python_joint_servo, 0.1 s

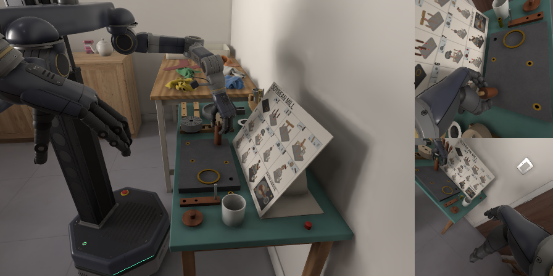R joints 76 88 -42 62 93 -106 -45, 440 -510 1094, 0 0 -100, 82 57 0, 96, tips 15 -12 123, 21 106 124, 4 106 125, -13 107 122, -28 104 102. L joints 28 81 -91 84 73 -69 25, 523 69 843, -24 15 -96, -81 52 28, 32, tips 16 -23 124, 24 -70 125, 6 -70 125, -10 -40 63, -22 -40 56. Torso joints 509. Base. Camera 707 -766 1301, -23 83 -51, 97 26 -1
right.servo_j([1.318, 1.538, -0.736, 1.074, 1.630, -1.853, -0.781])
right.gripper.move(0.096)
right.move_thumb(0.015, -0.012, 0.123)
right.move_index(0.021, 0.106, 0.124)
right.move_middle(0.004, 0.106, 0.125)
right.move_ring(-0.013, 0.107, 0.122)
right.move_little(-0.028, 0.104, 0.102)
left.servo_j([0.494, 1.416, -1.594, 1.458, 1.267, -1.198, 0.433])
left.gripper.move(0.032)
left.move_thumb(0.016, -0.023, 0.124)
left.move_index(0.024, -0.070, 0.125)
left.move_middle(0.006, -0.070, 0.125)
left.move_ring(-0.010, -0.040, 0.063)
left.move_little(-0.022, -0.040, 0.056)
torso.move(0.509)
base.move(0.000, 0.000, 0.000)

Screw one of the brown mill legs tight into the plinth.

right.servo_j([1.318, 1.540, -0.735, 1.071, 1.631, -1.854, -0.781])
left.servo_j([0.454, 1.431, -1.613, 1.497, 1.129, -1.312, 0.998])
left.move_middle(0.006, -0.071, 0.125)
left.move_ring(-0.010, -0.040, 0.065)
left.move_little(-0.022, -0.040, 0.057)
torso.move(0.508)
